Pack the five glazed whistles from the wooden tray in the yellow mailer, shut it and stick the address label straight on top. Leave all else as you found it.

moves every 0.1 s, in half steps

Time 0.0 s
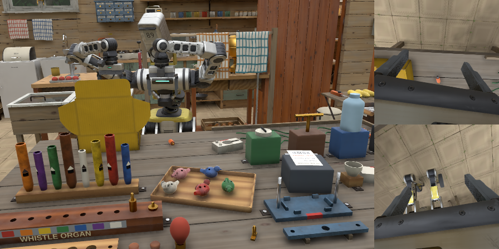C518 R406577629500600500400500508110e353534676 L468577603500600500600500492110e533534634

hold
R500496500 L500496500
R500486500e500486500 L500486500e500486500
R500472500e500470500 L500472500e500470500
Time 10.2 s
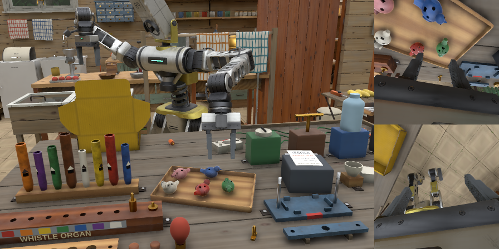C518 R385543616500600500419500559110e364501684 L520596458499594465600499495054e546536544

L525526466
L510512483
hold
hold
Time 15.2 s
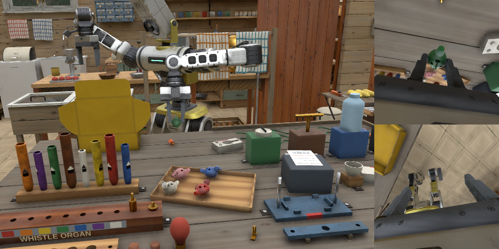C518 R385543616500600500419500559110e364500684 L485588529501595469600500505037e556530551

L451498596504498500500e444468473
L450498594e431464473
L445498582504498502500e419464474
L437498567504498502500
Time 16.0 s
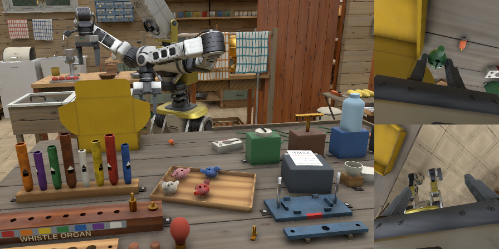C518 R385543616500600500419500559110e364500684 L454588555503596473600500508037e520519541

L398504486
L394504480502500501500e409500509
L395504478
L395504478499498502500
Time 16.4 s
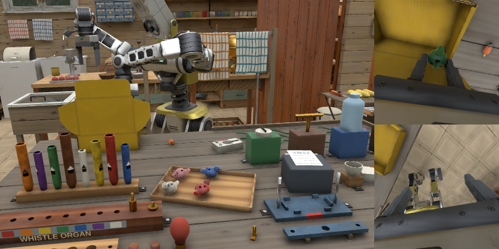C518 R385543616500600500419500559110e364500684 L432588552503596474600499509037e499519543

L396504477499498502500
L396504477
L396504477
L404506478499500502500
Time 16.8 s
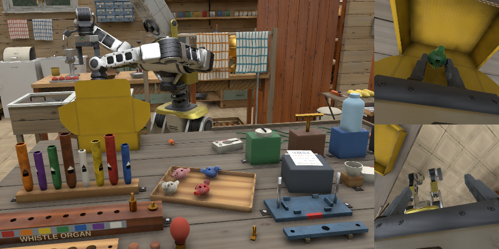C518 R385543616500600500419500559110e364500684 L409590547503597474600499510037e480524549

L433510483
L463512489499500502500
L486510493
L497504496500500500500
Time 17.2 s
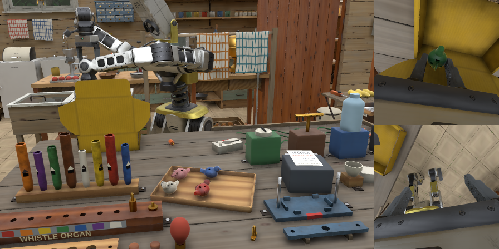C518 R385543616500600500419500559110e364500684 L402592546502597474600500510037e471528554

hold
hold
hold
L500512500
L500528500
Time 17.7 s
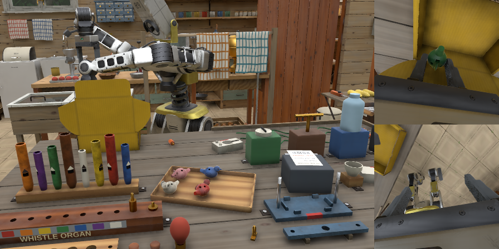C518 R385543616500600500419500559110e364500684 L402593546503597474600500510037e471528554

L500550500
L500568500
L500580500
L500578500500498500500
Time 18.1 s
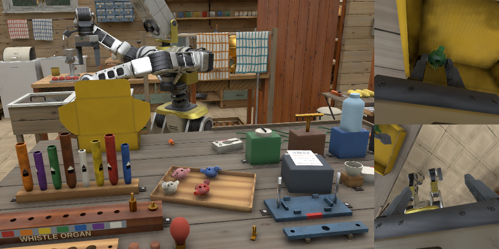C518 R385543616500600500419500559110e364500684 L402608545503597474599500510037e470535553

L498556499
L498534499
L500516500
L500520500500500500510
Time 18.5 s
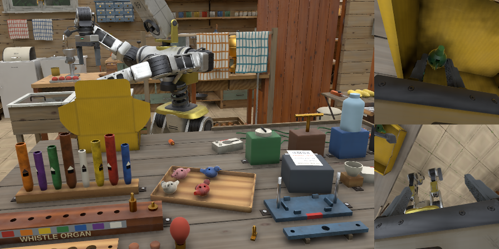C518 R385543617500600500419500559110e364500684 L402613546503596474599500511037e469539554

hold
hold
hold
hold
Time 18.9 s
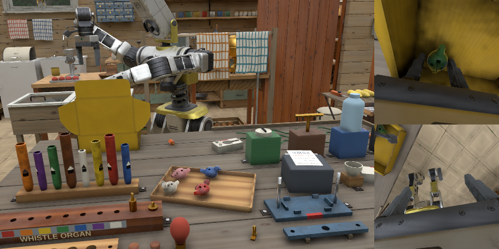C518 R385543616500600500419500559110e364501684 L402616545503597474599500511047e468541554

hold
hold
L500482500
L500458500
L500428500
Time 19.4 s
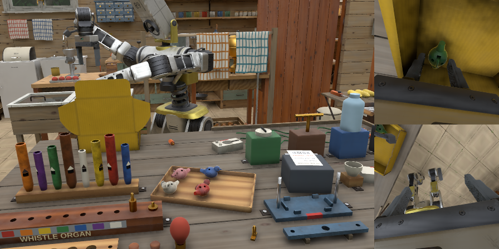C518 R385543616500600500419500559110e364500684 L402613545503597474599500511047e469538554

L503406499
L508400502500502500500
L516408503
L539430507500502500500e538448485
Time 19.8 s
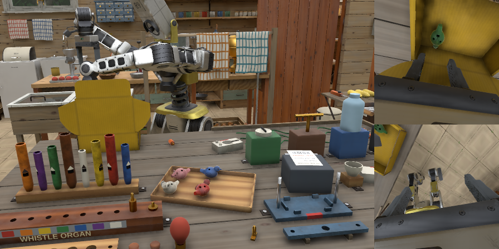C518 R385543616500600500419500559110e364500684 L403591546502597474600500510047e473527553

L565456513498504499500
L587480517499506497500
L601496520499506497500
L608502521498506499500
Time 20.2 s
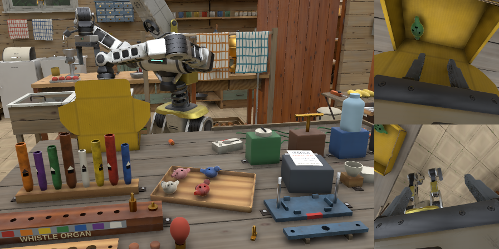C518 R385543616500600500419500559110e363500684 L421585549502596473600500506047e488520546

L609502522498506499500
L609504522499506497500
L609504522499506497500
L607504518499508497500
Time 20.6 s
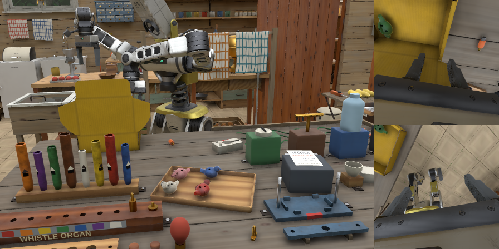C518 R385543616500600500419500559110e363500684 L444586554501596471600499501047e508518542

L605504513499508497500e593498500
L598504498497506496500
L590504483497506496500
L578506462496508498500
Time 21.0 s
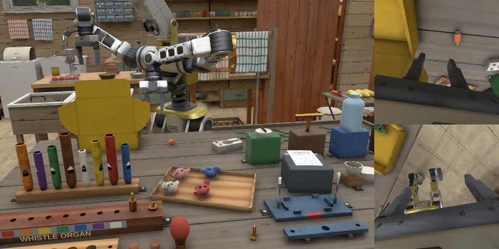C518 R385543616500600500419500559110e364500684 L465586554501595469600498496047e530519542

L568504446495510497500
L556504425493510497500
L547506407492508498500
L542506398491508500500
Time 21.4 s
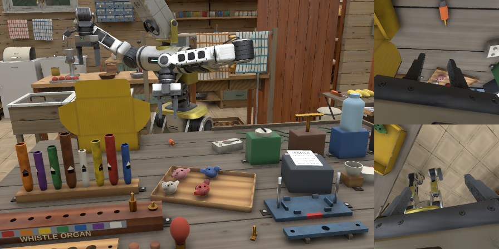C518 R385543616500600500419500559110e364500684 L478587539499594465599497489047e549527547

L540504395491510500500e550522526
L536504393489510499500
L532504391487510500500
L530504390486510502500
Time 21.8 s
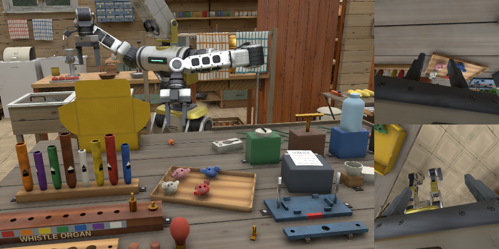C518 R385543616500600500419500559110e364500684 L485588518496591459598496483047e558532552

L530504392486508502500
L528504391486508502500
L526502390486510502500
L526502390485510504500
